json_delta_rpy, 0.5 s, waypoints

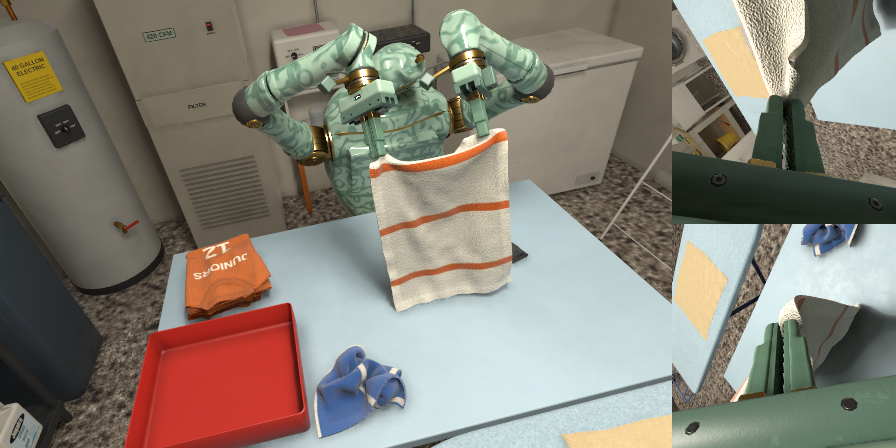R 583 -152 1205, 64 -2 -77, -61 -62 -49, 3. L 590 64 1203, 65 -2 -76, -60 60 -52, 5. Base. Camera 1290 -338 1584, -80 9 -60, 21 97 -12

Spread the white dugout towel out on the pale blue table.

{"right": {"position": {"x": -43.3, "y": -11.2, "z": 20.0}, "rotation": {"roll": 0.0, "pitch": -0.6, "yaw": 0.0}, "grip": 0.01}, "left": {"position": {"x": -43.3, "y": -11.2, "z": 20.0}, "rotation": {"roll": 0.0, "pitch": -0.6, "yaw": -0.1}, "grip": 0.00}, "base": {"forward": -0.1, "left": -0.2, "turn_left": 0.0}}
